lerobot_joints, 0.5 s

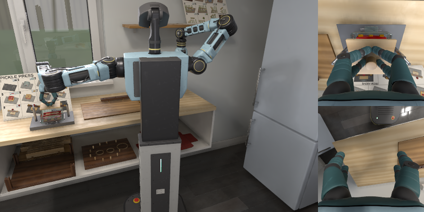R joints -7 136 28 126 -43 76 134, 348 -218 317, 0 0 -100, 0 100 0, 112, tips 19 -66 131, 19 66 131, -19 66 131, -19 -66 131. L joints 107 117 -104 97 -97 92 83, 254 622 138, -1 0 -100, -22 98 0, 0, tips 18 9 128, 19 -6 127, -19 -19 131, -19 20 131. Torso joints 750. Base. Camera -1122 173 656, 91 -15 -38, -16 -99 1
{"right_j1.pos": -6.7, "right_j2.pos": 136.4, "right_j3.pos": 27.9, "right_j4.pos": 125.9, "right_j5.pos": -42.8, "right_j6.pos": 75.7, "right_j7.pos": 134.4, "right_grip.pos": 100, "right_thumb_x.pos": 18.6, "right_thumb_y.pos": -65.9, "right_thumb_z.pos": 131.1, "right_index_x.pos": 18.6, "right_index_y.pos": 65.7, "right_index_z.pos": 131.2, "right_middle_x.pos": -18.6, "right_middle_y.pos": 65.7, "right_middle_z.pos": 131.2, "right_ring_x.pos": -18.6, "right_ring_y.pos": -65.7, "right_ring_z.pos": 131.2, "left_j1.pos": 106.7, "left_j2.pos": 116.9, "left_j3.pos": -104.1, "left_j4.pos": 96.5, "left_j5.pos": -97.4, "left_j6.pos": 92.0, "left_j7.pos": 83.1, "left_grip.pos": 0, "left_thumb_x.pos": 18.4, "left_thumb_y.pos": 8.6, "left_thumb_z.pos": 128.1, "left_index_x.pos": 18.6, "left_index_y.pos": -6.3, "left_index_z.pos": 126.8, "left_middle_x.pos": -18.6, "left_middle_y.pos": -18.7, "left_middle_z.pos": 131.0, "left_ring_x.pos": -18.6, "left_ring_y.pos": 19.6, "left_ring_z.pos": 131.1, "t1.pos": 750.4, "forward.pos": 0.0, "left.pos": 0.0, "turn_left.pos": 0.0}

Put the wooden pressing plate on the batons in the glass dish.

{"right_j1.pos": -6.7, "right_j2.pos": 136.4, "right_j3.pos": 27.9, "right_j4.pos": 125.9, "right_j5.pos": -42.7, "right_j6.pos": 75.8, "right_j7.pos": 134.4, "right_grip.pos": 100, "right_thumb_x.pos": 18.6, "right_thumb_y.pos": -65.8, "right_thumb_z.pos": 131.2, "right_index_x.pos": 18.6, "right_index_y.pos": 65.7, "right_index_z.pos": 131.2, "right_middle_x.pos": -18.6, "right_middle_y.pos": 65.7, "right_middle_z.pos": 131.2, "right_ring_x.pos": -18.6, "right_ring_y.pos": -65.7, "right_ring_z.pos": 131.2, "left_j1.pos": 106.3, "left_j2.pos": 116.5, "left_j3.pos": -113.3, "left_j4.pos": 94.8, "left_j5.pos": -98.0, "left_j6.pos": 82.0, "left_j7.pos": 83.0, "left_grip.pos": 0, "left_thumb_x.pos": 18.4, "left_thumb_y.pos": 8.2, "left_thumb_z.pos": 127.9, "left_index_x.pos": 18.6, "left_index_y.pos": -5.1, "left_index_z.pos": 126.3, "left_middle_x.pos": -18.6, "left_middle_y.pos": -4.7, "left_middle_z.pos": 126.1, "left_ring_x.pos": -18.6, "left_ring_y.pos": 5.7, "left_ring_z.pos": 126.3, "t1.pos": 750.3, "forward.pos": 0.0, "left.pos": -0.1, "turn_left.pos": 0.0}
